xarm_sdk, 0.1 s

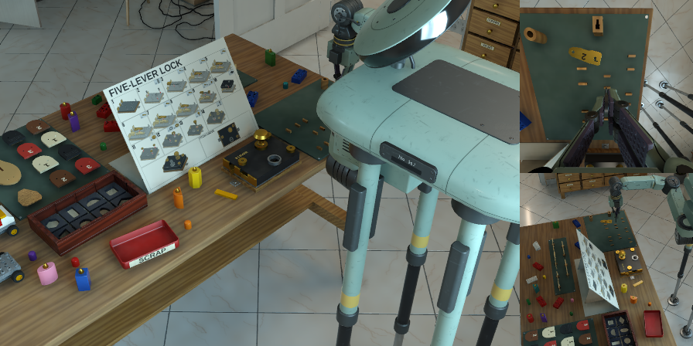R 563 -348 923, 0 1 -100, -100 -1 0, 4. Base. Camera -488 1015 1960, 56 -54 -63, -70 -71 0
arm.set_servo_cartesian([563.2, -348.1, 922.7, 179.9, 0.6, -89.7])
arm.set_gripper_position(31)
base.move(0.0, 0.0, 0.0)

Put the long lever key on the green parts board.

arm.set_servo_cartesian([571.6, -409.7, 916.1, 180.1, -0.2, -89.6])
arm.set_gripper_position(3)
base.move(0.0, -0.1, 0.0)
